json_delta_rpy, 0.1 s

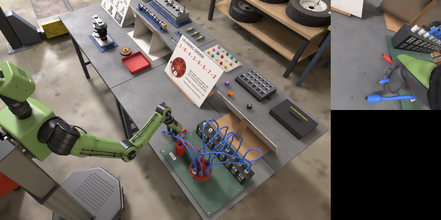R 549 -385 847, -21 19 -96, 46 -85 -26, 2, tips 9 35 123, 16 58 125, 7 45 63, -10 43 56. Base. Camera -86 -767 2113, 48 33 -81, 56 -83 0

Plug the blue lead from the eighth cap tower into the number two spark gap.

{"arm": {"grip": 0.00}}
